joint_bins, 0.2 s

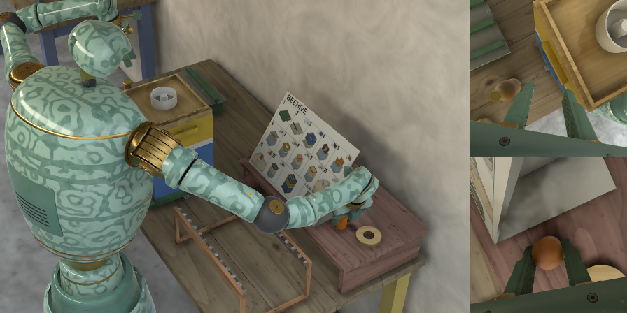R joints 40 63 -24 63 115 -97 -46, 488 -551 152, 17 29 -94, 86 -52 0, 32. L joints 103 66 -78 116 132 -100 21, 471 256 382, 17 -30 -94, -87 -50 0, 37. Torso joints 272. Base. Camera -912 -1278 1664, 60 48 -64, 62 -78 0

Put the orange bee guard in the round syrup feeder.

134 137 128 139 139 116 142 62 128 128 128 128 128 128 128 86 128 128 128 128
